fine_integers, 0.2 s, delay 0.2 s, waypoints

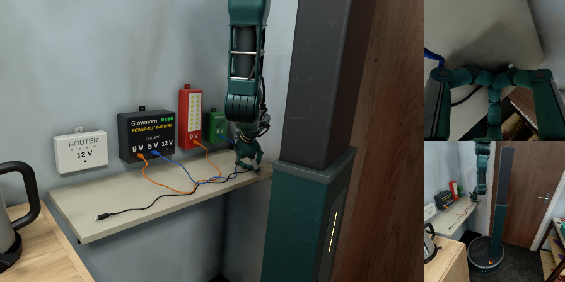R 204 -349 4, -11 -46 -88, -94 -24 24, 1, tips 0 -10 136, 4 3 132, -9 5 135. Base. Camera -286 631 433, 56 -78 -29, -80 -59 5
20379,-34898,403,21536,-15831,2695,88,0,-1037,13563,442,255,13182,-931,537,13498,0,0,0

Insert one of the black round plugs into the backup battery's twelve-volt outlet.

20390,-34812,2849,21641,-15729,2760,0,0,220,12673,-787,-461,12286,685,-472,12222,-3,0,-2
